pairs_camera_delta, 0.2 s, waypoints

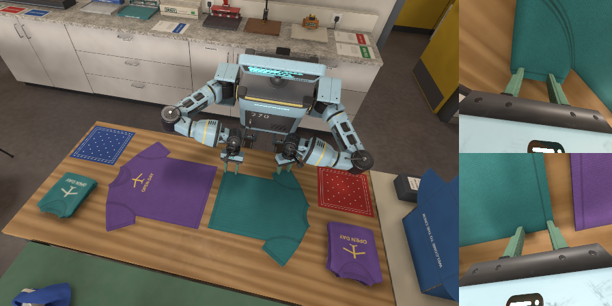R 8 92 1323, -8 79 61, -98 -18 12, 45. L 283 92 1336, -4 67 74, -95 21 -24, 45. Base. Camera 1865, 4 -67 -74

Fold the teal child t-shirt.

R: position x=+0 y=+1 z=+1 | L: position x=+0 y=+2 z=+2 | base forward=+0 left=+0 turn_left=+0.0
